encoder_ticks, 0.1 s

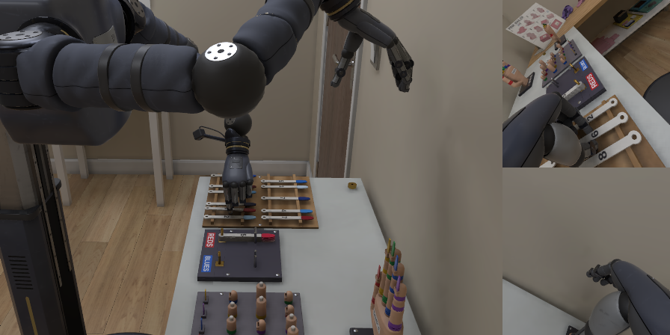R joints 93 21 -70 90 -122 95 -119, 608 -50 425, 0 0 -100, 100 0 0, 96, tips 15 -12 123, 21 106 124, 4 106 125, -13 107 122, -28 104 102. L joints 28 60 -70 112 86 -38 -56, 332 160 20, 0 -9 -100, -5 99 -9, 2, tips 15 -33 125, 16 -57 126, 7 -44 73, -10 -40 65, -22 -40 59. Torso joints 770. Camera 449 -951 699, -5 89 -45, 100 6 0
3104,2292,1255,3071,664,3133,696,96,15,-12,123,21,106,124,4,106,125,-13,107,122,-28,104,102,2369,2733,1250,3318,3023,1616,1407,2,15,-33,125,16,-57,126,7,-44,73,-10,-40,65,-22,-40,59,770

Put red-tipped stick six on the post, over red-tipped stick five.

3104,2293,1255,3072,664,3133,696,96,15,-12,123,21,106,124,4,106,125,-13,107,122,-28,104,102,2384,2751,1260,3356,3017,1598,1442,0,16,-36,124,17,-54,125,7,-44,72,-10,-41,64,-21,-40,59,770
